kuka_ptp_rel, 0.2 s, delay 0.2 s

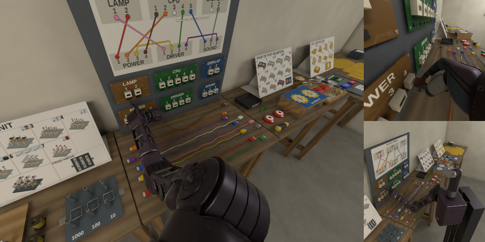R joints 33 13 36 73 -51 -69 103, 484 -566 968, 50 -43 -75, -61 -79 4, 6, tips 11 27 104, 13 52 105, 5 38 52, -9 36 47, -19 35 43. Torso joints 769. Base. Head -65 43. Camera 82 -74 1496, 31 -66 -68, -90 -43 0

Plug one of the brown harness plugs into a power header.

PTP_REL {A1 -0.88, A2 -0.45, A3 -0.07, A4 0.36, A5 -0.85, A6 1.34, A7 2.36}
GRIP(0.0)
SET_thumb({thumb_x 2.8, thumb_y 4.2, thumb_z -4.5})
SET_index({index_x 1.9, index_y -3.4, index_z -3.9})
